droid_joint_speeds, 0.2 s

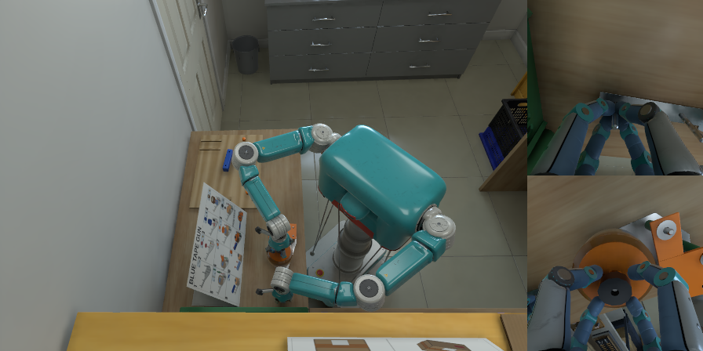R joints 93 44 -90 108 94 -73 -80, 413 -116 87, -1 0 -100, -94 34 1, 41, tips 0 -27 123, 27 0 123, 0 27 123, -27 0 123. L joints 86 17 -84 61 -90 77 -18, 523 22 24, 0 0 -100, 20 -98 0, 1, tips 0 8 123, 8 0 123, 0 -6 123, -6 0 123. Torso joints 407. Camera 773 310 1476, -33 -44 -83, -75 66 -5

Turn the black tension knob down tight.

[0.01, -0.01, 0.00, 0.01, -0.01, -0.02, -2.21, 0.67, 0.000, 0.000, 0.000, 0.000, 0.000, 0.000, 0.000, 0.000, 0.000, 0.000, 0.000, 0.000, 0.00, 0.01, 0.00, 0.02, 0.00, 0.00, 0.01, 1.00, 0.000, 0.000, 0.000, 0.000, 0.000, 0.000, 0.000, 0.000, 0.000, 0.000, 0.000, 0.000, -0.004]
